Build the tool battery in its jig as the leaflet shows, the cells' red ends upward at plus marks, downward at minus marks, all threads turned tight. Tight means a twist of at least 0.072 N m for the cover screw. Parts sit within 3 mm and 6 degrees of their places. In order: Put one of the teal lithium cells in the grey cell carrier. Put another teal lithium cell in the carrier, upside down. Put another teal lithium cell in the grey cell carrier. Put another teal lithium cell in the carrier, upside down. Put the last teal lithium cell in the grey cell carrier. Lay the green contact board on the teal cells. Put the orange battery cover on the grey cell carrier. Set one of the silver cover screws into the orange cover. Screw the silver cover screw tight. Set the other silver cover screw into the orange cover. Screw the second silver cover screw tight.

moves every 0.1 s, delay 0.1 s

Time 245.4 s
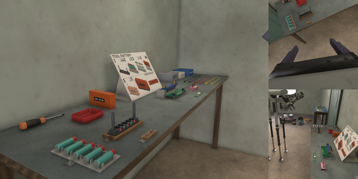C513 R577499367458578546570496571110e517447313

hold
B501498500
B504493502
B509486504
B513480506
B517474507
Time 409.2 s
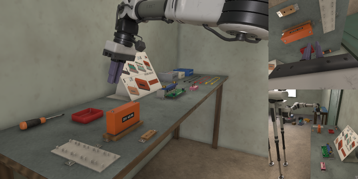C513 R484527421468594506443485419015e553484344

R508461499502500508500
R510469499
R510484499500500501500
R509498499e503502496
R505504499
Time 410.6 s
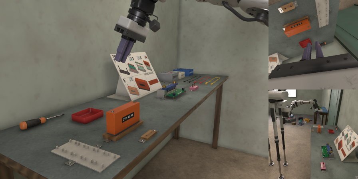C513 R489515420460591507445482419015e558479341

done
